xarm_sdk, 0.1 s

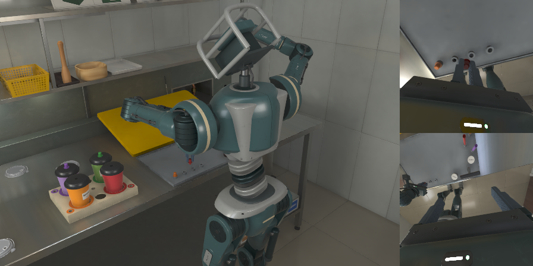R 401 -338 434, 0 0 -100, 0 -100 0, 110. L 382 -11 72, 1 0 -100, -49 -87 -1, 13. Base. Camera -814 840 902, 72 -55 -43, -61 -79 -2
right.set_servo_cartesian([401.0, -338.5, 434.0, -179.9, 0.0, 0.0])
right.set_gripper_position(850)
left.set_servo_cartesian([381.8, -11.4, 71.9, -179.6, -0.1, -29.1])
left.set_gripper_position(99)
base.move(0.0, 0.0, 0.0)

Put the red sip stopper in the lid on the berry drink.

right.set_servo_cartesian([400.8, -338.1, 434.2, -180.0, 0.0, 0.0])
left.set_servo_cartesian([386.8, 24.9, 98.9, -179.7, 0.0, -29.1])
left.set_gripper_position(68)
base.move(0.1, -0.1, 0.0)
